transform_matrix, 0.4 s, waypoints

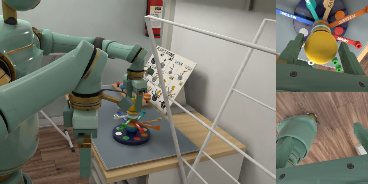R 338 -367 245, 0 0 -100, 0 -100 0, 110. L 513 106 149, 1 -1 -100, 37 -93 1, 65. Base. Camera 353 -890 601, 16 92 -36, 99 -15 7
right matrix: 1.000 0.000 0.002 0.338 0.000 -1.000 0.001 -0.367 0.002 -0.001 -1.000 0.245; gripper: 0.110
left matrix: 0.928 0.372 0.005 0.513 0.372 -0.928 -0.011 0.106 0.001 0.012 -1.000 0.149; gripper: 0.065
base: 0.000 0.000 0.000

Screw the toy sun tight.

left matrix: 0.248 0.969 0.003 0.513 0.969 -0.248 0.001 0.106 0.002 0.003 -1.000 0.149
